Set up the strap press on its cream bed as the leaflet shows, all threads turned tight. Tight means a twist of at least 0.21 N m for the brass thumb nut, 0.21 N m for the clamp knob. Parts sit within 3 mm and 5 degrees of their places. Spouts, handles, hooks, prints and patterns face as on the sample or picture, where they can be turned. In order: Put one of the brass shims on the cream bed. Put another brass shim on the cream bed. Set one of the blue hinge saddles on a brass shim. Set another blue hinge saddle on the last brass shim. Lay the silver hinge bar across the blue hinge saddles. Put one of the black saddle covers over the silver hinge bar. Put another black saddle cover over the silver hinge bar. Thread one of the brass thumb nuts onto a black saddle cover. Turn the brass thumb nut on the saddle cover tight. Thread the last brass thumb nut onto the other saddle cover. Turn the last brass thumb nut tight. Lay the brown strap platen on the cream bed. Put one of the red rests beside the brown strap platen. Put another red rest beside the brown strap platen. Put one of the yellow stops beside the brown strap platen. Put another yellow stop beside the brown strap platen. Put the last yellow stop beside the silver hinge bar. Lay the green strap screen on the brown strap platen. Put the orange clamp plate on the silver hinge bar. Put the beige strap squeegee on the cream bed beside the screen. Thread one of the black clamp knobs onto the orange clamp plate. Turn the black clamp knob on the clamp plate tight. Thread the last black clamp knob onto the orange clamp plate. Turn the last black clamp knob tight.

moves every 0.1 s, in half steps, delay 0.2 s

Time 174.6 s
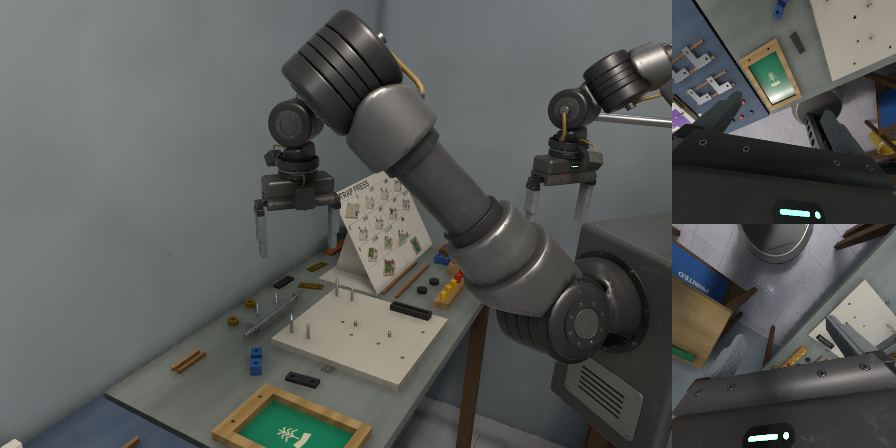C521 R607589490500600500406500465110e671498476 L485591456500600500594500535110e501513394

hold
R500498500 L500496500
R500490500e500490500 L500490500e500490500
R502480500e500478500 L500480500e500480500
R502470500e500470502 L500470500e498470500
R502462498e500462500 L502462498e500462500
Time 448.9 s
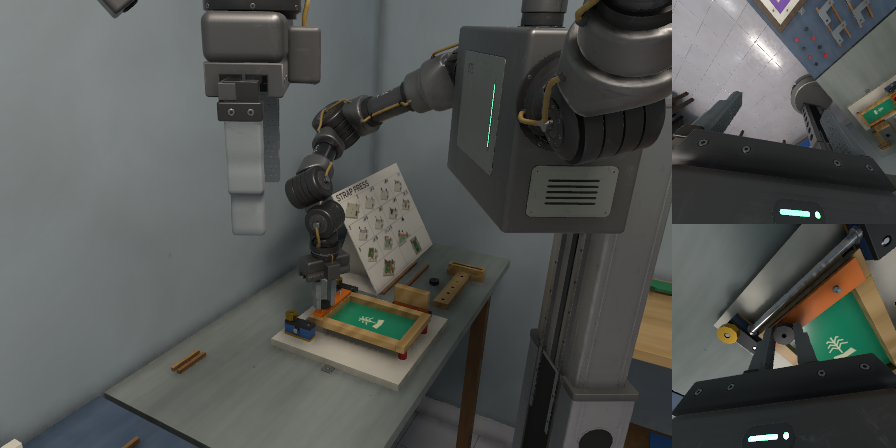C521 R495657526500600500591500542026e501561580 L486532343500600500498500600110e549453338

R500500500500616500500
R500500500500616500500
R500500500500616500500
R500500500500616500500
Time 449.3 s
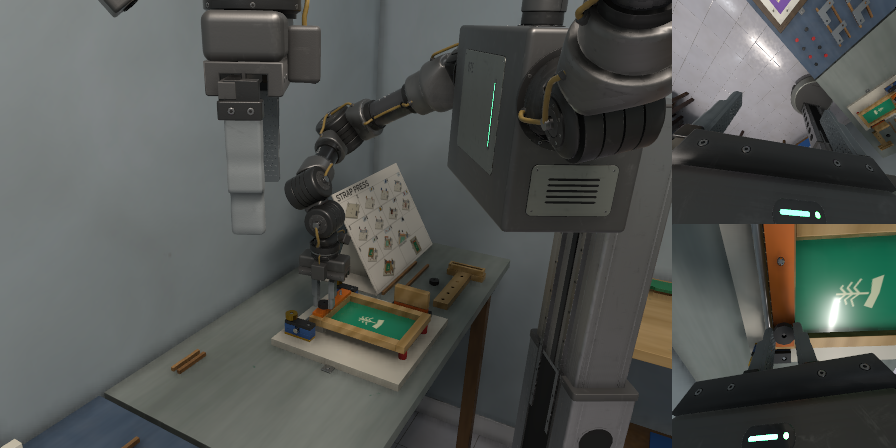C521 R495657526500600500590500457026e504564581 L486532343500600500498500600110e549453338

R500500500500614500500e508510501
R500500500500606500500
R500500500500590500513
R500500500500550500500
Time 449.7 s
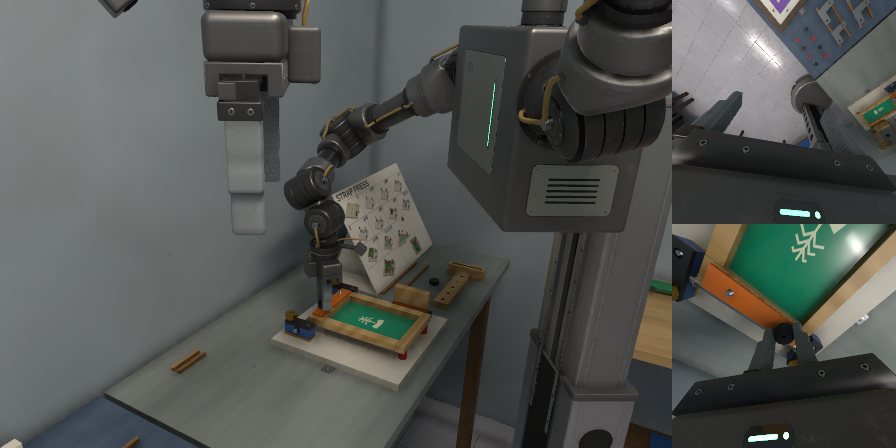C521 R495657525500600500526500403026e506567581 L486532343500600500498500600110e549453338

R500500500500518500500
hold
R502500498500492500500
R502498498500462500500
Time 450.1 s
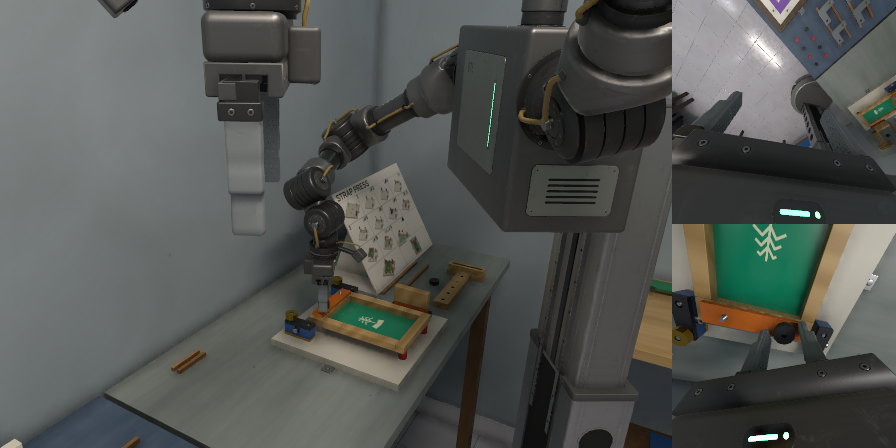C521 R495657525500600500494500400039e507569581 L486532343500600500498500600110e549453338

R500498500500428500500
R500500500500404500500e488484500
R500500500500390500500
R500500500500386500500
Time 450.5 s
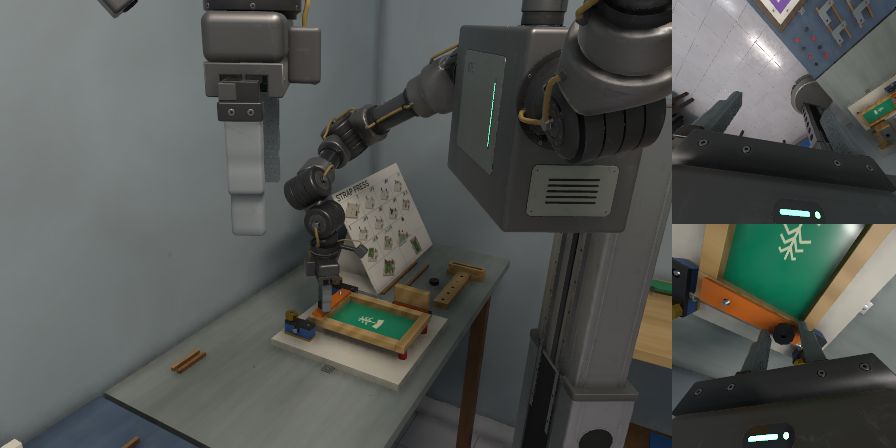C521 R495657525500600500531500405039e507568581 L486532343500600500498500600110e549453338

R500500500500384500500
R500500502500384500500e488484498
R500500500500384500500
R502500500500382500500
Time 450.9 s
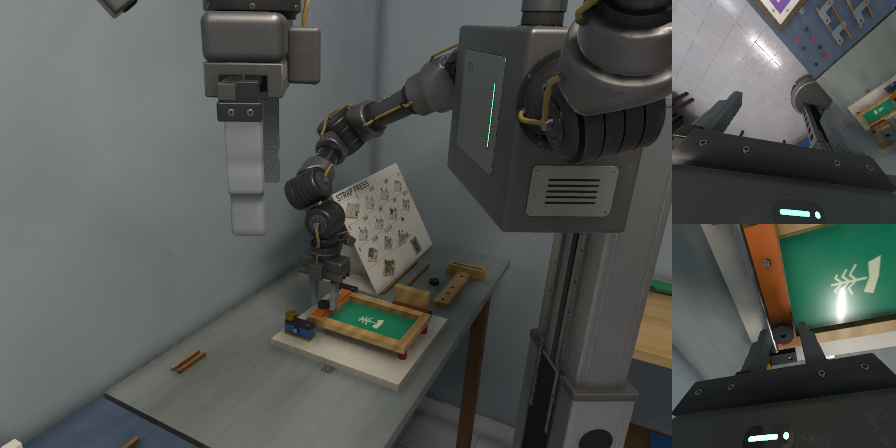C521 R495657525500600500592500461039e504565581 L486532343500600500498500600110e549453338

R500498500500384500500
R500500502500382500500e485480493
R500500500500384500500
R500500500500382500500
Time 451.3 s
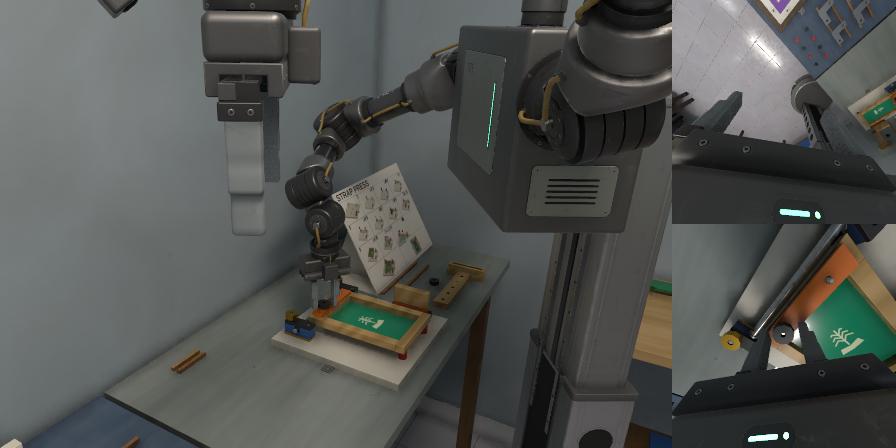C521 R495657525500600500589500546039e502562580 L486532343500600500498500600110e549453338

R500500500500382500500
R500498500500384500500
R500498500500384500500
R500500498500382500500e485480493
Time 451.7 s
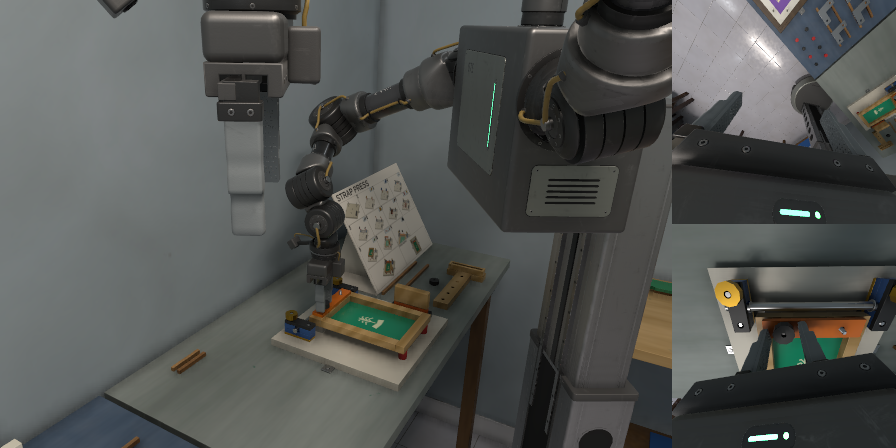C521 R495657525500600500520500598039e499558579 L486532343500600500498500600110e549453338

R500500500500384500500
R500500500500384500500
R500500500500384500500
R502500500500384500500e486480489
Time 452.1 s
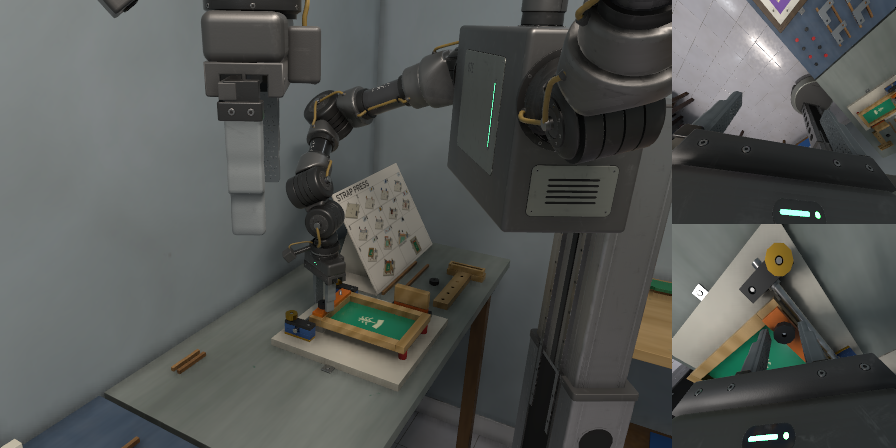C521 R495657525500600500437500578039e496555578 L486532343500600500498500600110e549453338

R500500500500384500500
R500500500500384500500
R500500500500386500500
R502498500500396500500
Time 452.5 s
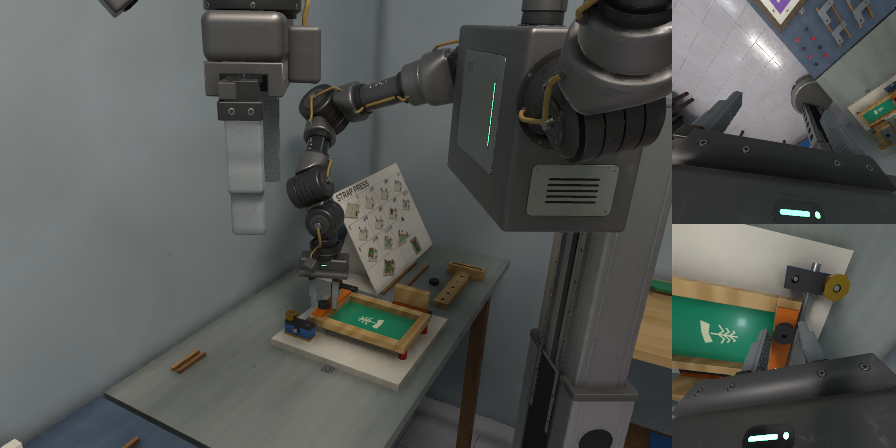C521 R495657525500600500400500501039e494551575 L486532343500600500498500600110e549453338

R500498500500414500500
R500500502500448500500e490488488
hold
hold
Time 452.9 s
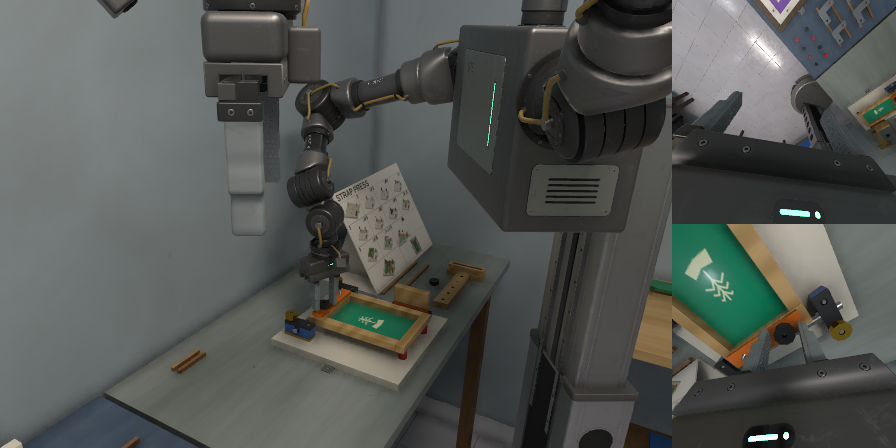C521 R495657525500600500423500436039e491548573 L486532343500600500498500600110e549453338

hold
R502500500500500498461
hold
hold
R500500500
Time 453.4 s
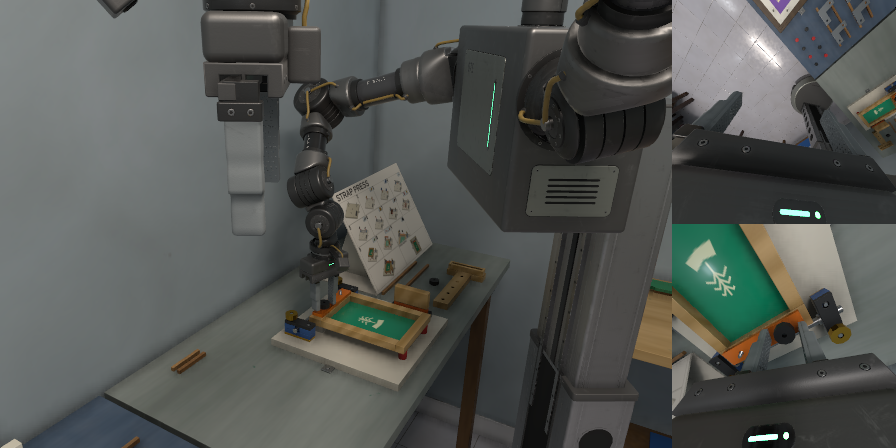C521 R495657526500600500425500433039e491547572 L486532343500600500498500600110e549453338

hold
hold
R500500500500522500500
R500500500500562500500
R500500500500592500500
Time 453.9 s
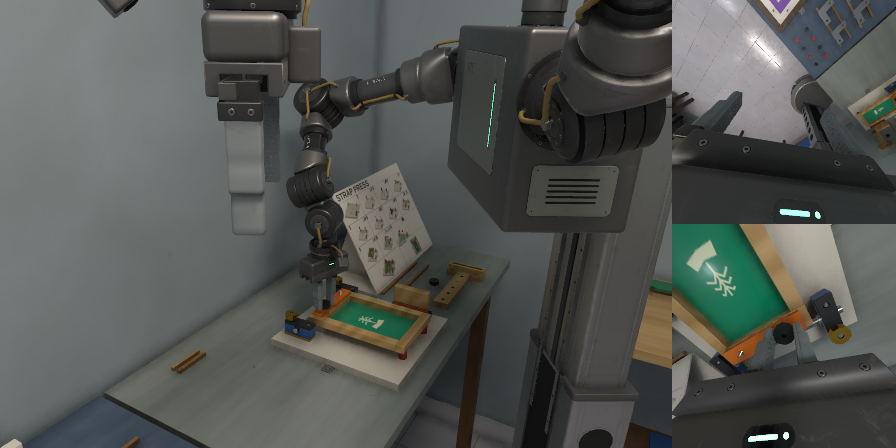C521 R495657525500600500425500433026e490547572 L486532343500600500498500600110e549453338

R500500500500600500500
R500500500500598500500
R500500500500598500500
R500500500500600500500
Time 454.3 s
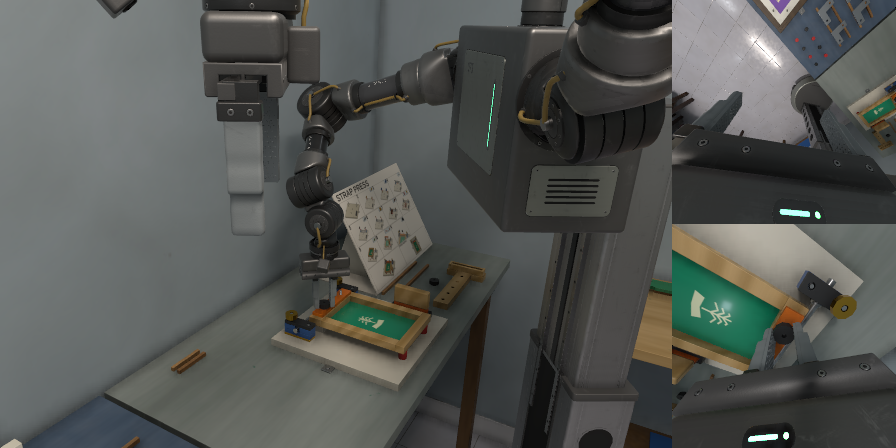C521 R495657525500600500401500487026e493550575 L486532343500600500498500600110e549453338

R500500500500600500500e509512506
R500500500500600500500
R500500500500600500500
R502500500500600500500
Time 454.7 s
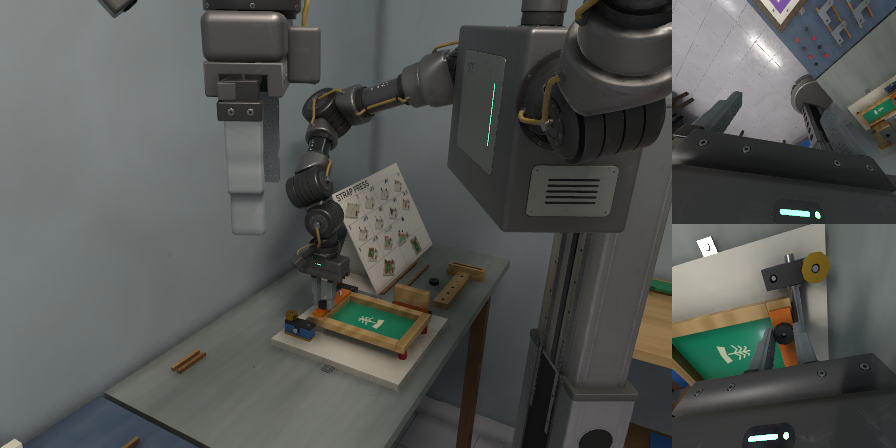C521 R495657525500600500419500558026e496553577 L486532343500600500498500600110e549453338

R502500498500600500500
R502500498500600500500e506510501
R502500498500598500500
R500500498500600500500
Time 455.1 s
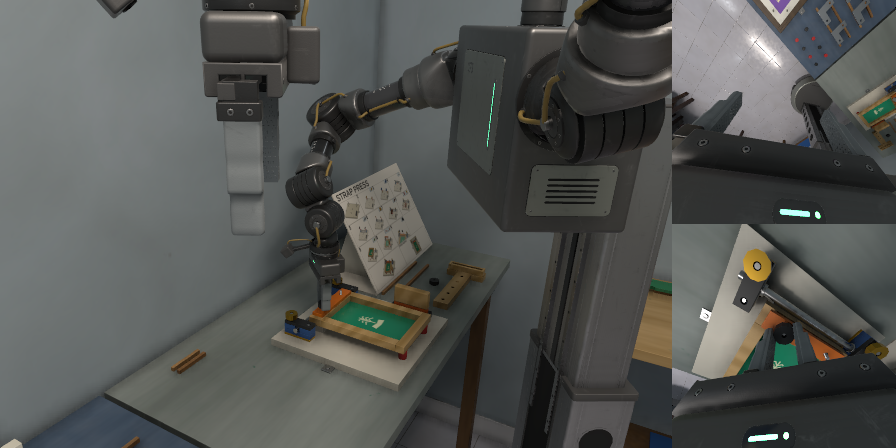C521 R495657526500600500481500598026e498557579 L486532343500600500498500600110e549453338

R500500498500600500500
R500500498500598500500
R500500498500600500500
R500500498500600500500e506510501
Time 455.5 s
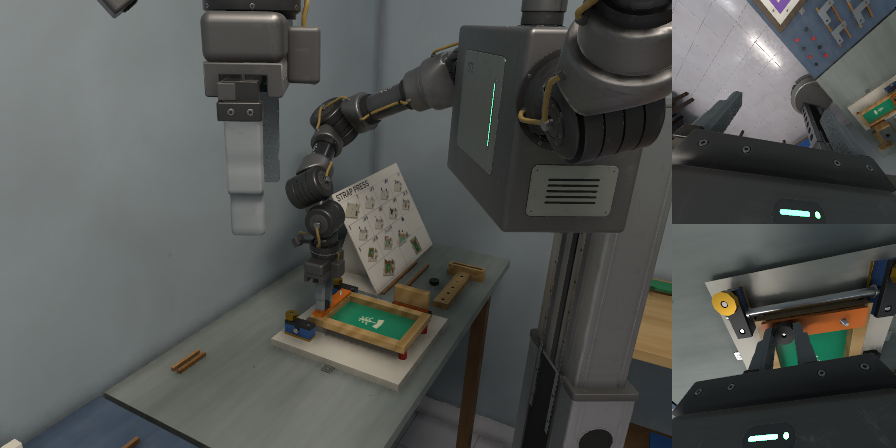C521 R495657526500600500553500585026e500559580 L486532343500600500498500600110e549453338

R500500498500600500500
R500500498500596500500
R500500498500588500500
R500500498500576500500
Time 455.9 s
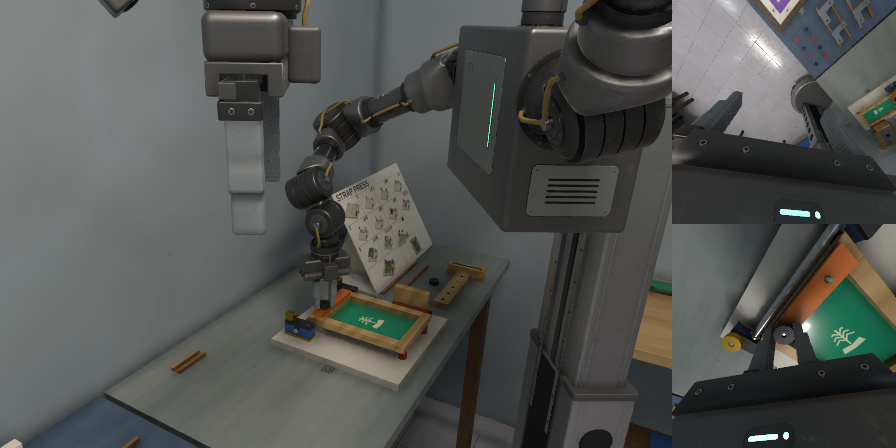C521 R495657526500600500597500526026e502562580 L486532343500600500498500600110e549453338

R500500498500562500500
R500500498500552500500
R500500498500540500500e500500500
R500500500500526500500
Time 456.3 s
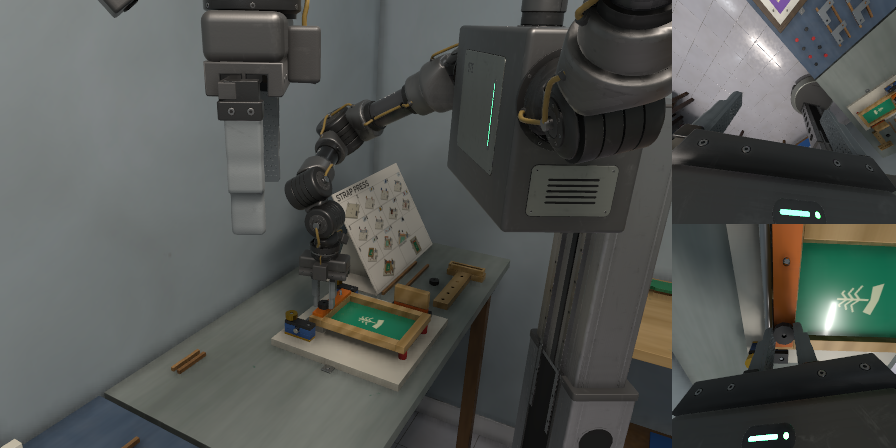C521 R495657526500600501595500469026e504565581 L486532343500600500498500600110e549453338

hold
hold
R500500498498504500513
hold
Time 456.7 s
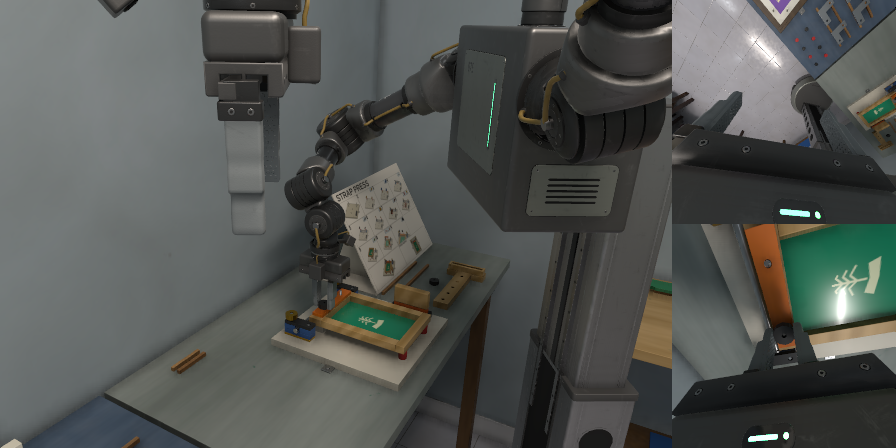C521 R495657526500600501588500452026e504565581 L486532343500600500498500600110e549453338

hold
R500500500
R500496502
R500482502
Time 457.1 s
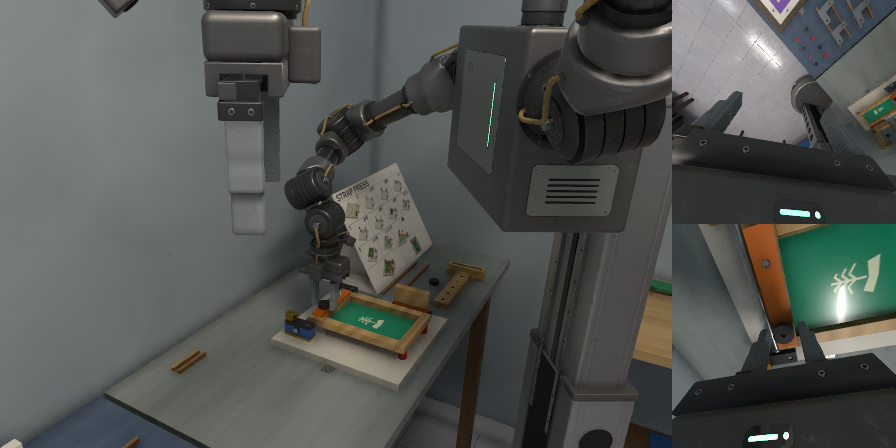C521 R495657525500600500587500451039e504565581 L486532343500600500498500600110e549453338

R505468505500496500500e485468506
R532466526500484500500e498460526
R561470549500472500500e526468551
R582486566500462500500
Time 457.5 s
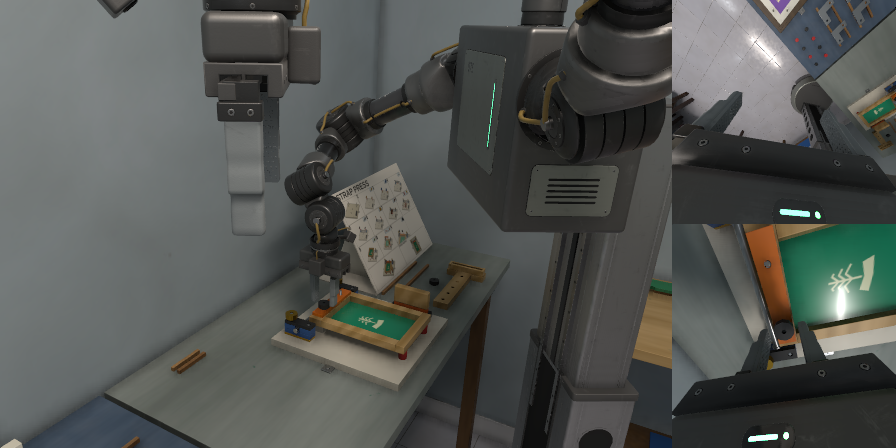C521 R495654526500600500587500451039e503562582 L486532343500600500498500600110e549453338

R593500576500452500511
R596510581500446500500
R594514578500442500500
R595516576500440498500
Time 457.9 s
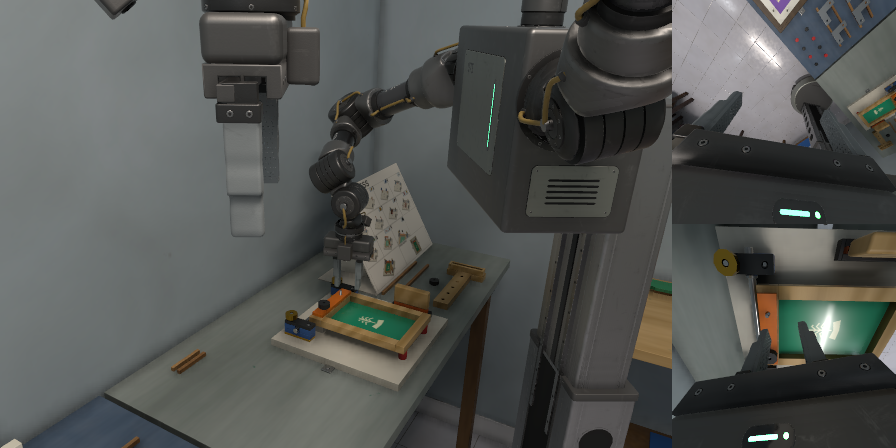C521 R512650539500600500597500477039e514557596 L486532343500600500498500600110e549453338

R595518576500438498500
R595520576500436500500
R597520577500434502500
R594522578500436502500
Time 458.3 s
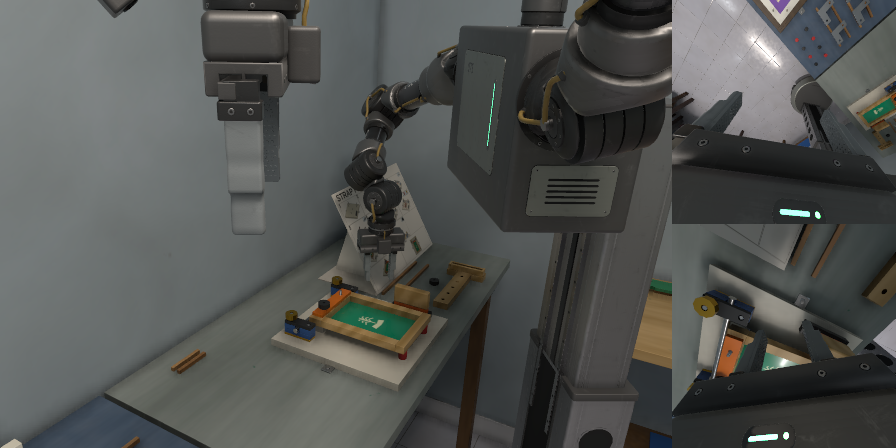C521 R532654556501600500598499521050e536553612 L486532343500600500498500600110e549453338

R594522578500440500500
R591522574498444500500
R586522571498450502500
R571520560500460502500
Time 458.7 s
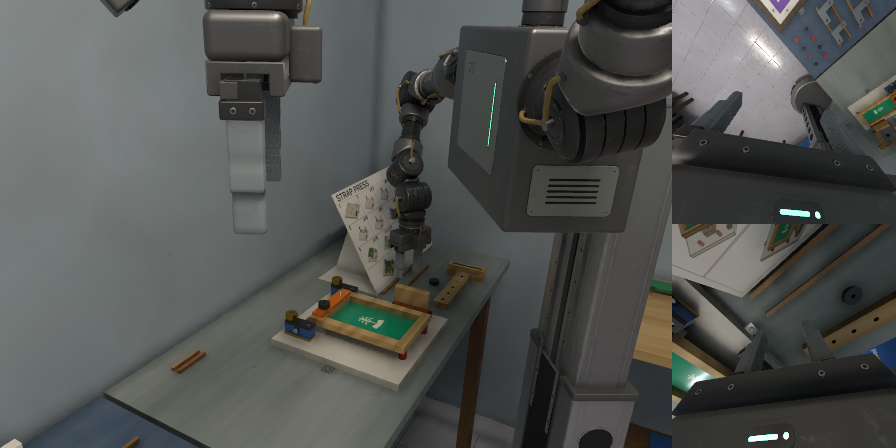C521 R553659574500600501577499563050e558543620 L486531343500600500498500600110e549453338

R559516550500470500500
R541512535500482500500
R527508523500490500500
R513504508
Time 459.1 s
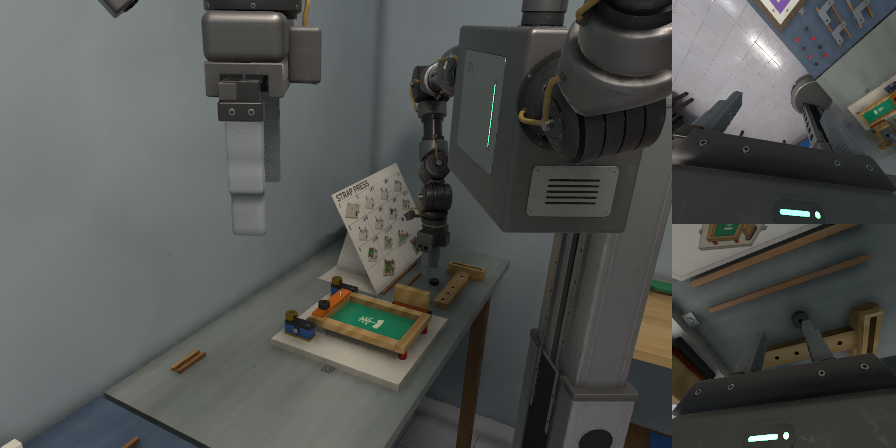C521 R569663587500600500554500584050e565539622 L486532343500600500498500600110e549453338

R504500501500498500500
hold
hold
R500506500
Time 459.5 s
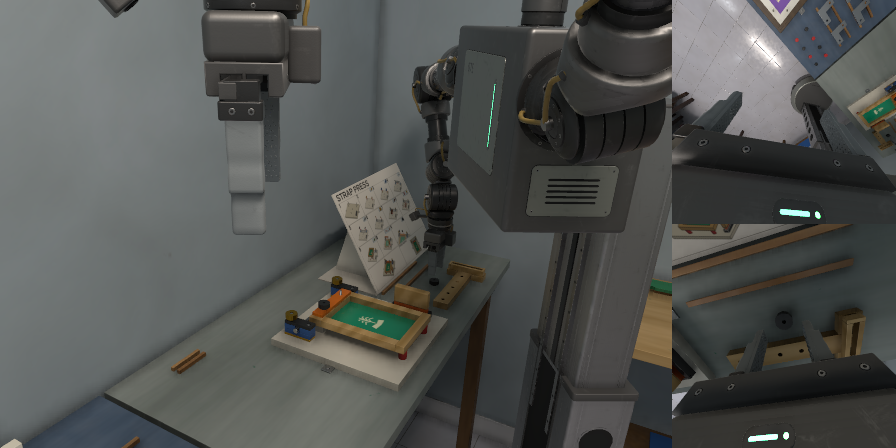C521 R573664590500600500550500586050e566538622 L486532343500600500498500600110e549453338

R500514502
R500526502
R500534500e483534491
R498536498
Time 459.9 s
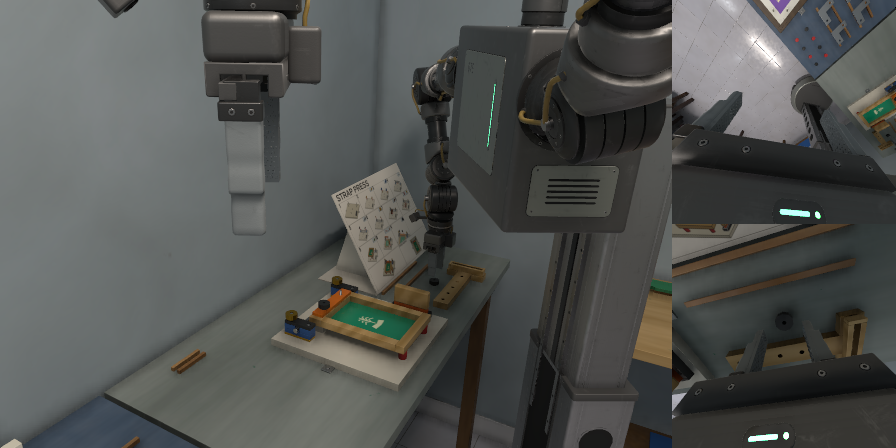C521 R573666591500600500550500587050e566540622 L486532343500600500498500600110e549453338

R498530500
R500520500
R500512500
R502506500
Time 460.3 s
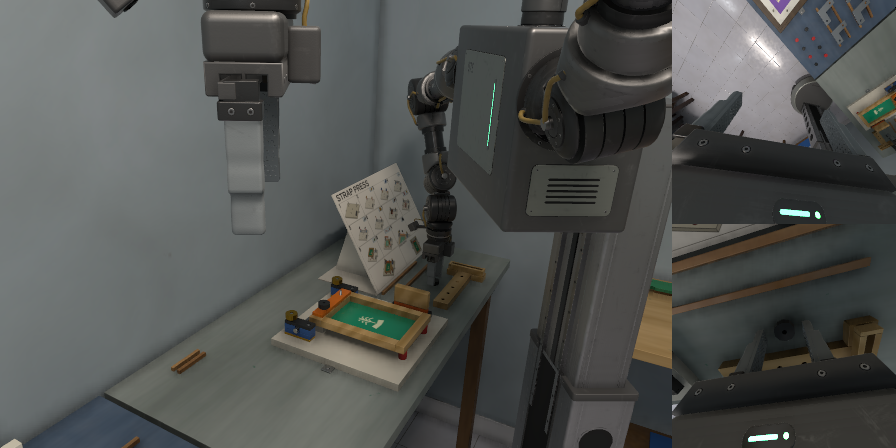C521 R573673591500600500550500587050e563547620 L486532343500600500498500600110e549453338

hold
R500500500
R500500500500500500460
R500500500500500500460
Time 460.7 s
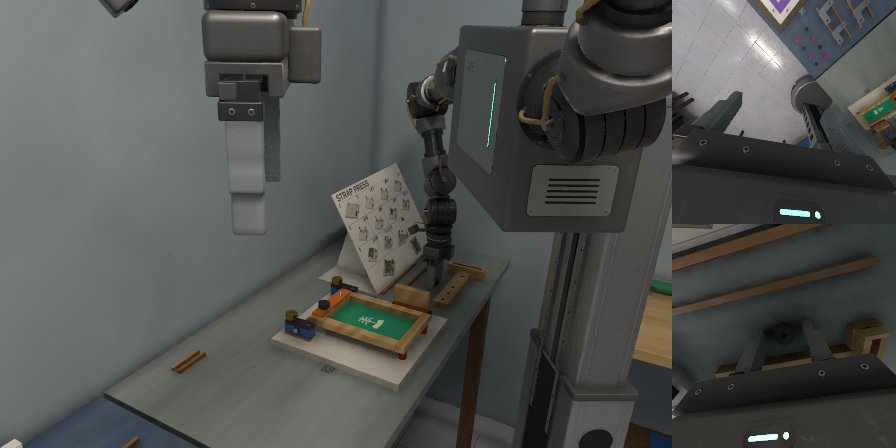C521 R573675591500600500550500587050e563548620 L486532343500600500498500600110e549453338

R500500500500500500460
R500500500500500500463
hold
hold
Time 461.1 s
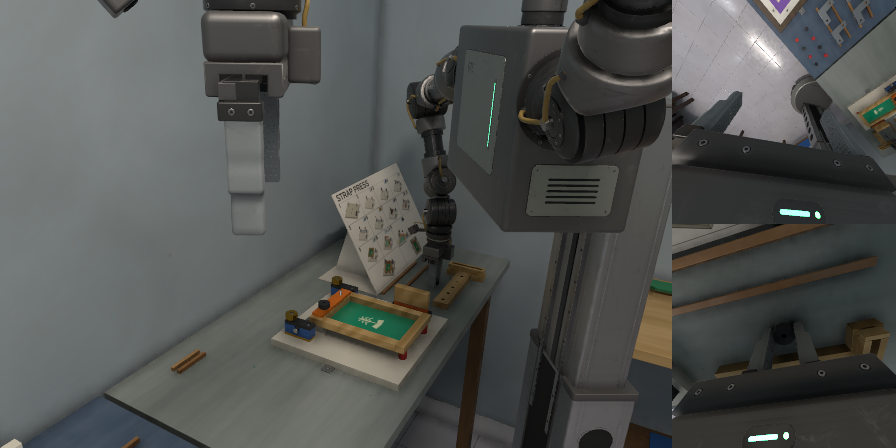C521 R573675591500600500550500587028e563548620 L486532343500600500498500600110e549453338

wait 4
R496484497500496500500
R491466492500488500500
R469454479500470500500
R442450460500452500500
R422454445500434500500
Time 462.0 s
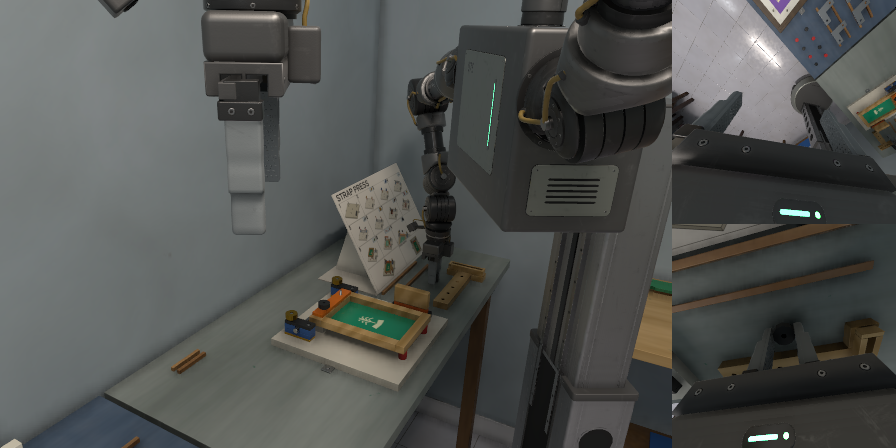C521 R572671590500600500547500589028e563545621 L486532343500600500498500600110e549453338

R409462436500420500500
R405470436500414500500
R407476438500412500500
R411480439500410500500e421530477
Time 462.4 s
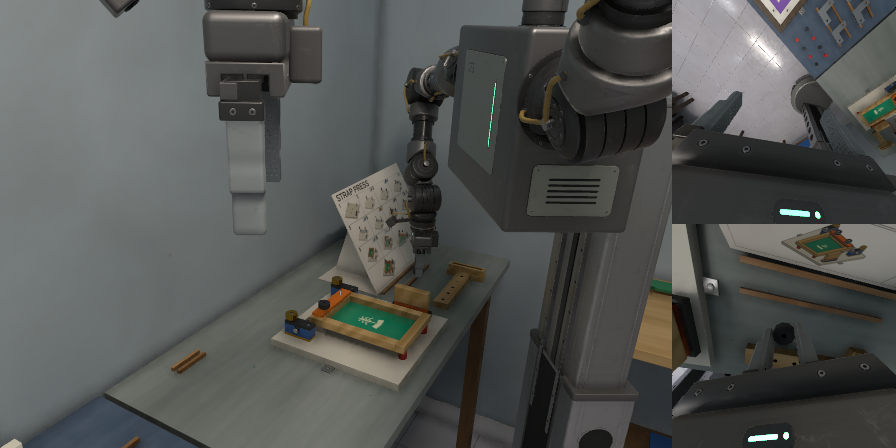C521 R556661579500600500500500600028e560542621 L486532343500600500498500600110e549453338

R411482439500410498500e408530471
R407482436500410498500e401532459
R406484434500410498500e397528450
R406488434500414500500e398522445
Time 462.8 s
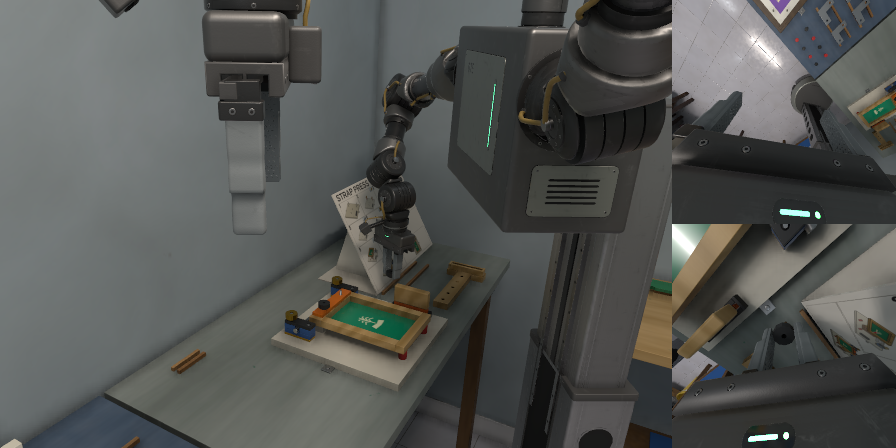C521 R536656565499600500437500578028e544548616 L486532343500600500498500600110e549453338

R411488437500424500500e403514439
R424490447502442500500
R438492457500458500500
R457496468500472500500
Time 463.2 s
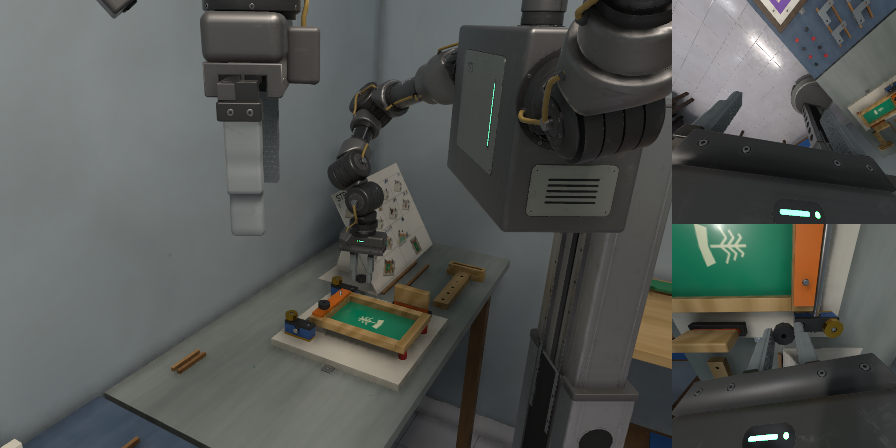C521 R516653550500600499403500524028e522552604 L486532343500600500498500600110e549453338

R473498481500484500500
R487500490
R496500497500498502500
hold
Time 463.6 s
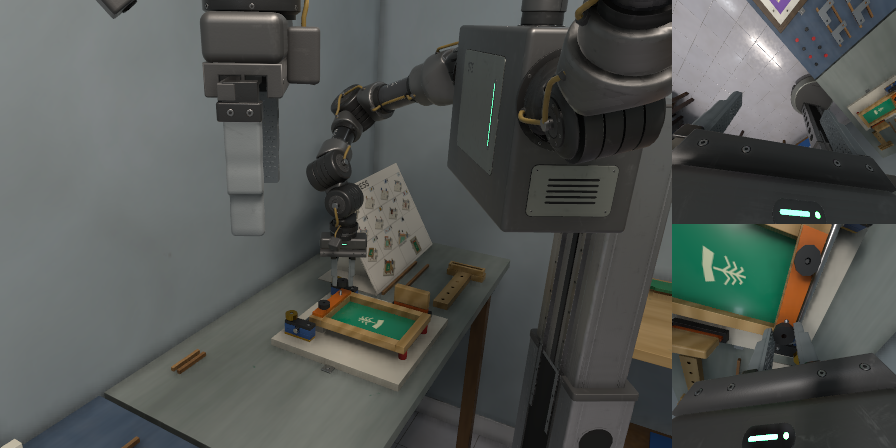C521 R505652543500600500400500501028e513553597 L486532343500600500498500600110e549453338

R502500500500500500500
hold
R500504502
R500508502
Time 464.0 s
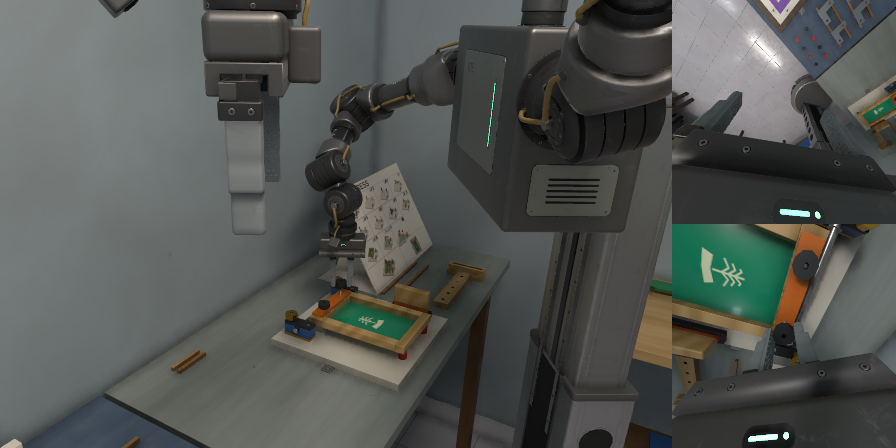C521 R505652543500600500400500500028e512553596 L486532343500600500498500600110e549453338

R500510500
R500510500
R500510500
R500508500
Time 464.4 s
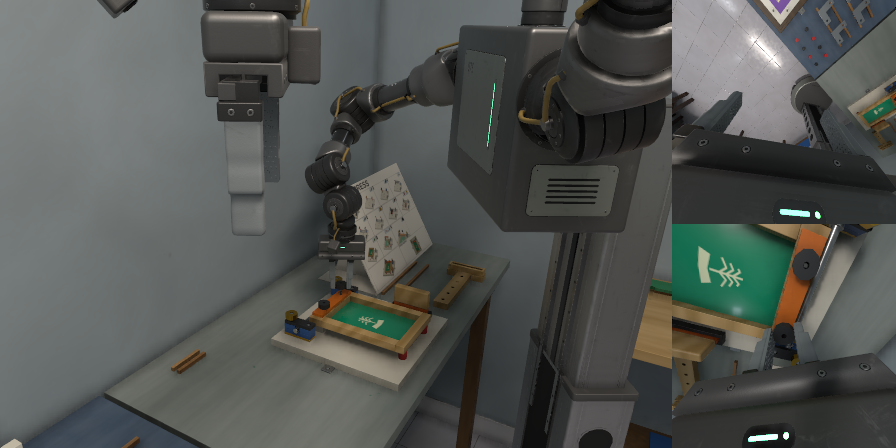C521 R505654543500600500400500500028e512554596 L486532343500600500498500600110e549453338

R500506500
R500506500
R502508500
R502510500
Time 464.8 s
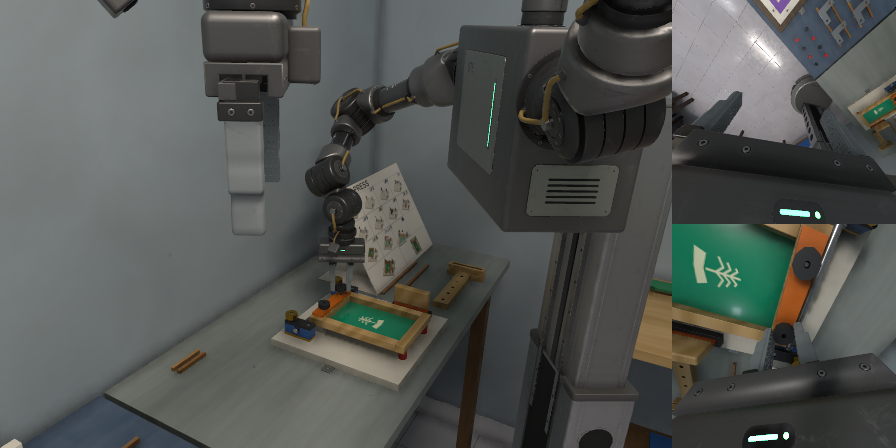C521 R505656543500600500400500500028e513555596 L486532343500600500498500600110e549453338

R500508500
hold
R500500500
hold
hold
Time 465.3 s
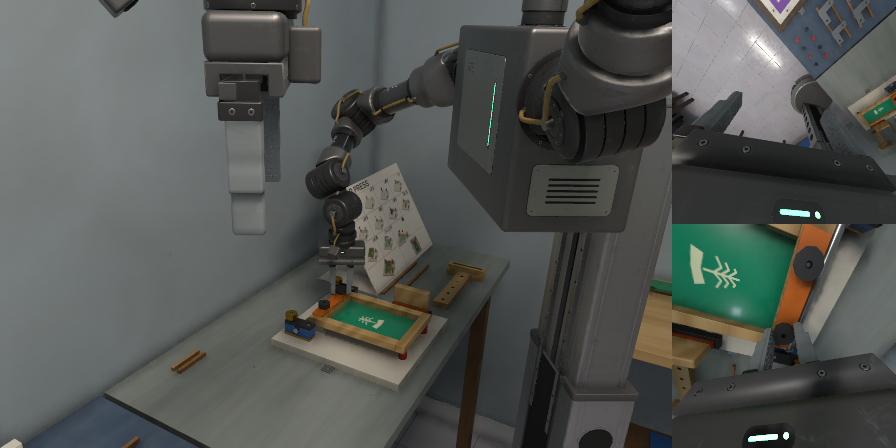C521 R505657543500600500400500500028e513556596 L486532343500600500498500600110e549453338

hold
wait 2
R500500500500536500500
R500500500500574500500
R500500500500596500500
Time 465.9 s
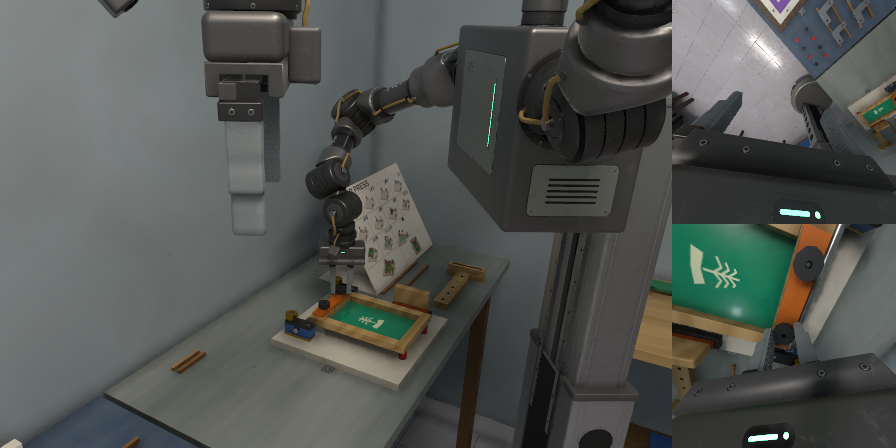C521 R505657543500600500400500500028e513556596 L486532343500600500498500600110e549453338

R500500500500606500500
R500500500500612500500
R500500500500614500500e508506503
R500500500500616500500
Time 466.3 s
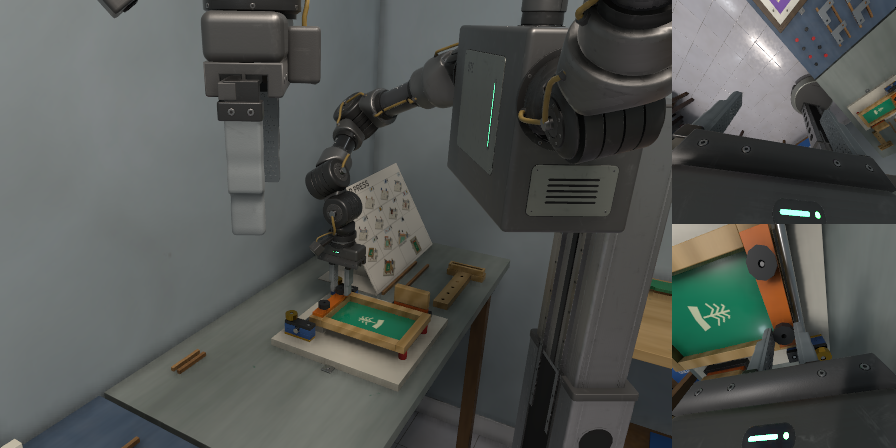C521 R505657543500600500421500562028e515558596 L486532343500600500498500600110e549453338

R500500500500614500500
R500500500500614500500
R500500500500614500500
R500500500500614500500e504504501
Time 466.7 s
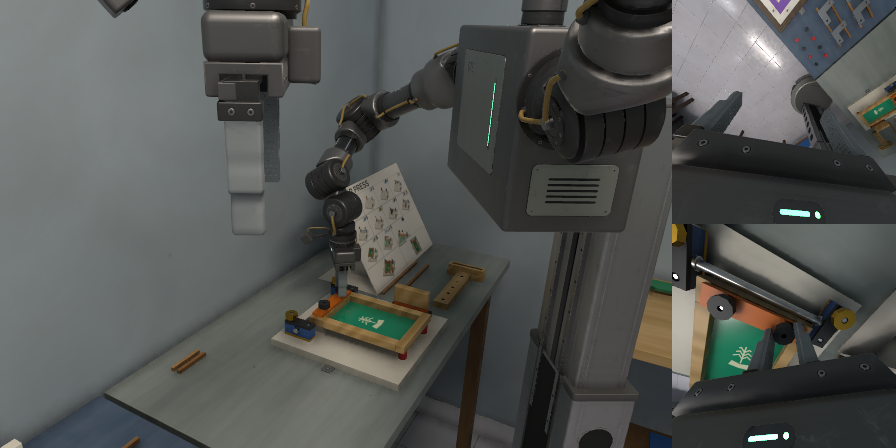C521 R505657543500600500495500600028e517560597 L486532343500600500498500600110e549453338

R500500500500614500500
R500500500500614500500
R500500500500614500500
R500500500500616500500
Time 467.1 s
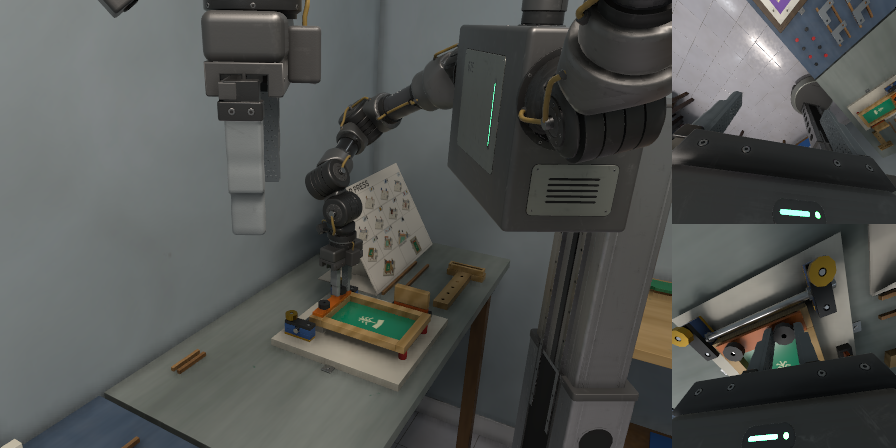C521 R505657543500600500573500569028e518561597 L486532343500600500498500600110e549453338

R500500500500614500500
R500500500500614500500e502504500
R500500500500614500500
R500500500500614500500
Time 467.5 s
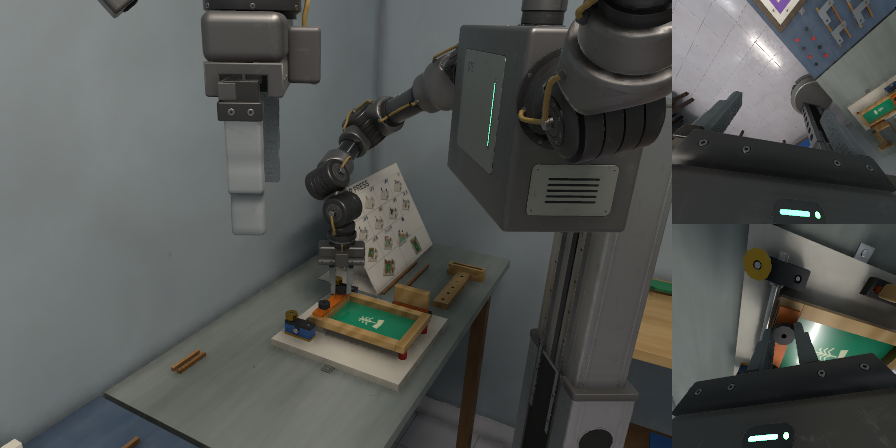C521 R505657543500600500599500489028e521564597 L486532343500600500498500600110e549453338

R500500500500612500500
R500500500500614500500
R500500500500612500500
R500500500500602500500e502504498
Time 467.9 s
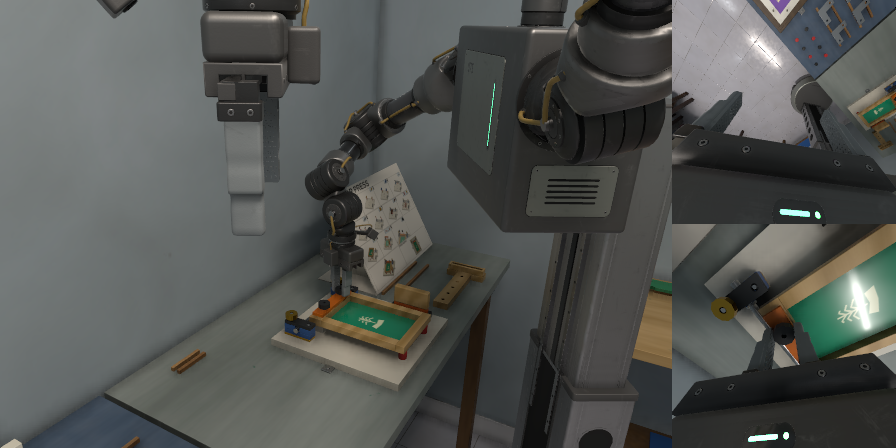C521 R505657543500600500557500417028e522565597 L486532343500600500498500600110e549453338

R500500500500586500511
R500500500500550500500
hold
hold
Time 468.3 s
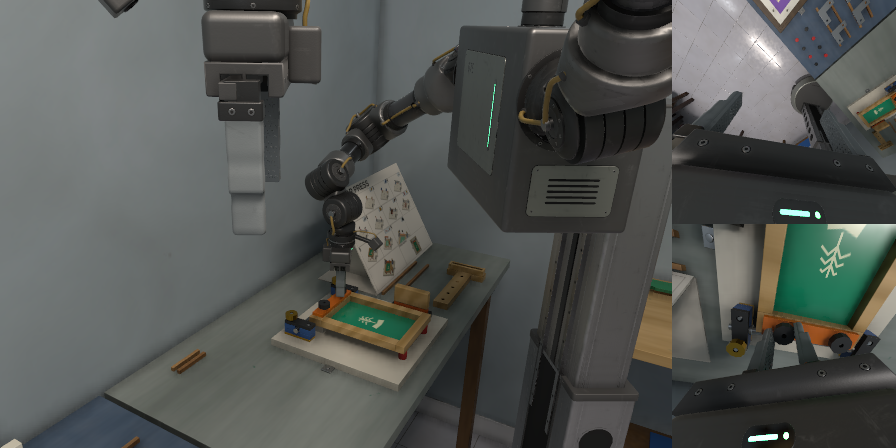C521 R505657543500600500484500401028e523567597 L486532343500600500498500600110e549453338

R502500500500494500500
R500500500500466500500
R500500500500434500500
R500498500500412500500
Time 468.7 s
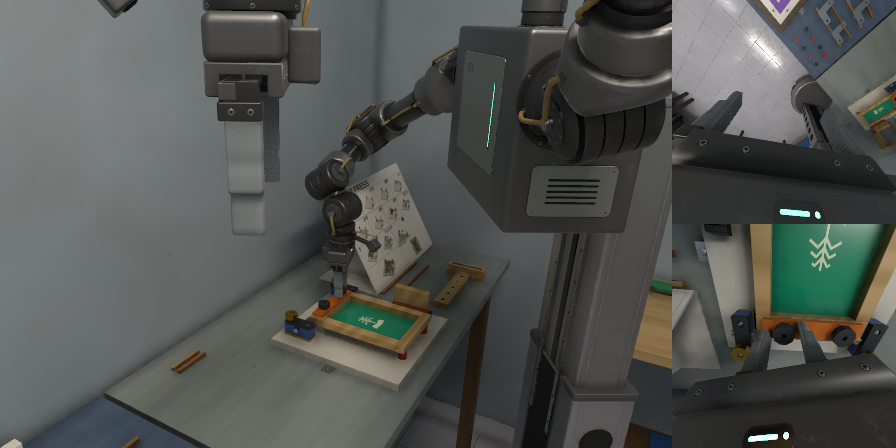C521 R505657543500600500478500402039e523567597 L486532343500600500498500600110e549453338

R500498500500398500500
R500500500500392500500e488488498
R500500500500392500500
R500500500500392500500
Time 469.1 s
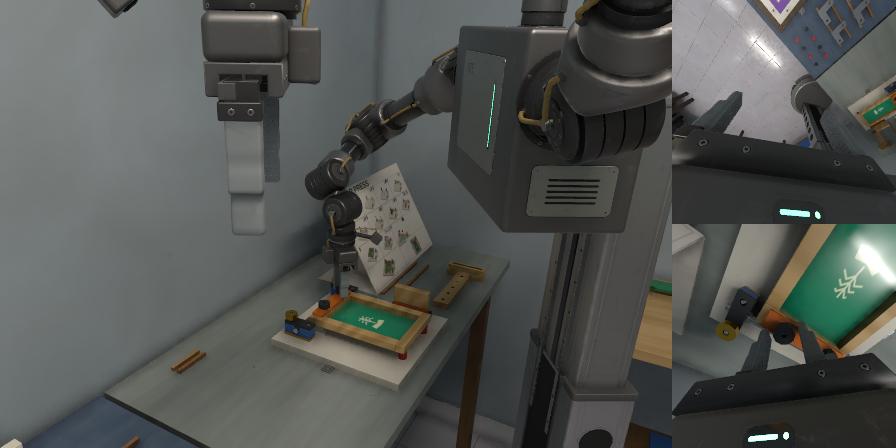C521 R505657543500600500539500408039e522566597 L486532343500600500498500600110e549453338

R500500500500390500500
R500498500500392500500
R500498500500392500500
R500500500500392500500e490488498
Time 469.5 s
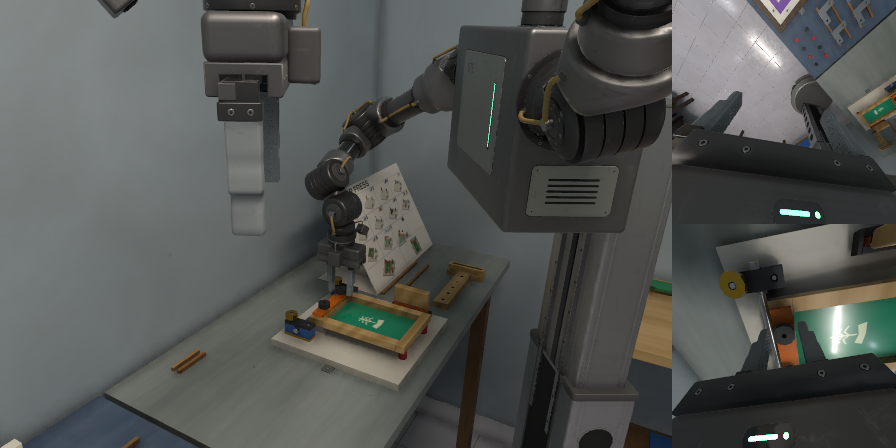C521 R505657543500600500594500466039e520564597 L486532343500600500498500600110e549453338

R500500500500394500500
R500500500500392500500
R502498500500390500500
R502498500500392500500
